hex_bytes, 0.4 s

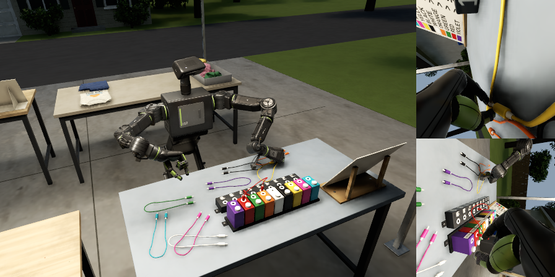R -134 711 964, 53 72 -44, 64 -1 77, 12, tips 15 28 124, 15 66 125, 7 43 74, -10 40 66, -22 39 59. L 384 918 1368, 42 60 68, -85 0 52, 1, tips 15 -34 124, 16 -58 126, 7 -44 65, -10 -41 58, -21 -41 52. Base. Camera 935, -2 49 87, 100 4 0

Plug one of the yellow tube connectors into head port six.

800800800800800800E1580080080080080080080080080080080080080080080065D8076C7800800800FFB800800800800800800800800800800800800800800800800800800
